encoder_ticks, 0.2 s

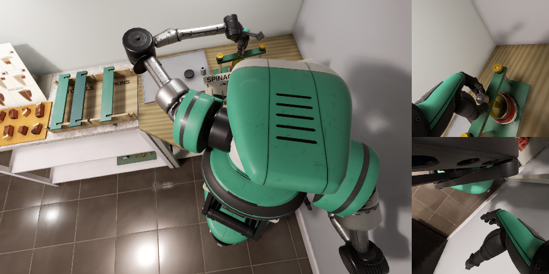R joints -39 37 -23 140 5 -112 3, 36 -255 785, -67 -58 -46, 40 23 -89, 96, tips 15 -12 123, 21 106 124, 4 106 125, -13 107 122, -28 104 102. L joints 126 65 -122 117 68 -60 61, 508 244 1043, 0 1 -100, -100 -4 0, 21, tips 16 -29 124, 24 -65 125, 6 -65 125, -10 -43 56, -22 -42 51. Torso joints 294. Base. Camera -212 14 1778, 33 24 -91, 43 -90 -8
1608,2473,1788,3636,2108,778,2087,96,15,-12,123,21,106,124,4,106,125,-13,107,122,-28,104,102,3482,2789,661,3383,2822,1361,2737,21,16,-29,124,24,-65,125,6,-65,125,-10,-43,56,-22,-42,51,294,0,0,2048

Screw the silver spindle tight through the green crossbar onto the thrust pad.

1608,2474,1789,3638,2109,776,2087,96,15,-12,123,21,106,124,4,106,125,-13,107,122,-28,104,102,3485,2829,650,3336,2987,1487,2364,6,16,-42,121,23,-60,124,6,-58,123,-10,-44,55,-21,-42,51,293,0,0,2048
